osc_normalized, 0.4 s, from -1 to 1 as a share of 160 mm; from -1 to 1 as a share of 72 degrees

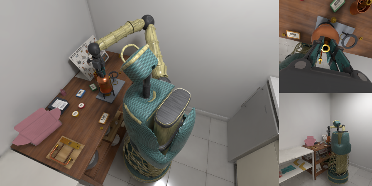R 516 -35 281, 0 0 -100, 27 -96 0, 19. Base. Camera -254 440 1091, 39 -49 -78, -79 -62 -1

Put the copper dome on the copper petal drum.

[0.004, -0.002, -0.005, 0.002, 0.000, 0.003, 0.29, 0.000, 0.000, 0.000]
